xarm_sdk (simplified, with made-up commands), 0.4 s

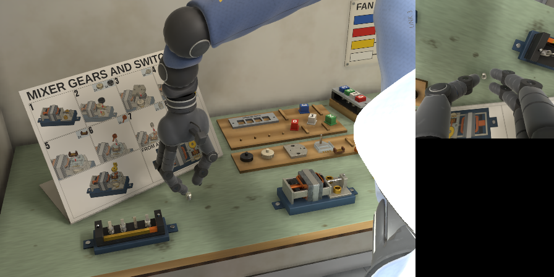R 519 -477 58, 0 0 -100, 71 70 0, 18, tips 0 -21 177, 15 19 178, -15 19 178. Base. Camera 184 333 662, 29 -82 -50, -95 -31 -5
arm.set_servo_cartesian([519.4, -476.9, 57.5, -179.9, -0.1, 134.5])
arm.set_gripper_position(100)
arm.move_thumb(0.0, -21.1, 176.7)
arm.move_index(15.2, 19.3, 178.2)
arm.move_middle(-15.2, 19.5, 178.3)
base.move(0.0, 0.0, 0.0)

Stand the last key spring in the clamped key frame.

arm.set_servo_cartesian([519.1, -477.5, 54.0, -179.9, -0.1, 134.5])
arm.set_gripper_position(103)
arm.move_thumb(0.0, -20.7, 176.9)
arm.move_index(15.2, 20.0, 178.3)
arm.move_middle(-15.2, 19.1, 178.4)
